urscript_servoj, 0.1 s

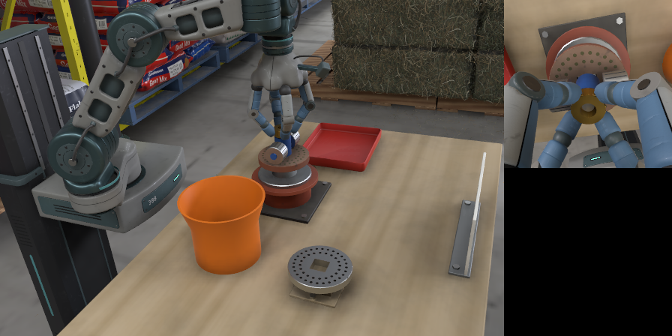R joints 61 -81 28 62 -70 90 -123, 487 50 171, 0 0 -100, -84 -54 0, 26, tips 0 -22 156, 23 0 157, 0 23 156, -22 0 157. Torso joints 551. Base. Camera 826 -833 605, -37 79 -48, 92 38 -8
servoj([1.0711, -1.4071, 0.4910, 1.0802, -1.2209, 1.5711, -2.1543])
rq_move(214)
set_thumb([0.000, -0.022, 0.156])
set_index([0.023, 0.000, 0.157])
set_middle([0.000, 0.023, 0.156])
set_ring([-0.022, 0.000, 0.157])
set_torso([0.551])
set_base([0.000, 0.000, 0.0000])

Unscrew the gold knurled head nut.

servoj([1.0698, -1.4054, 0.4881, 1.0819, -1.2181, 1.5700, -2.1518])
rq_move(235)
set_thumb([0.000, -0.019, 0.154])
set_index([0.016, 0.000, 0.153])
set_middle([0.000, 0.016, 0.153])
set_ring([-0.016, 0.000, 0.153])
set_base([0.000, 0.000, -0.0003])
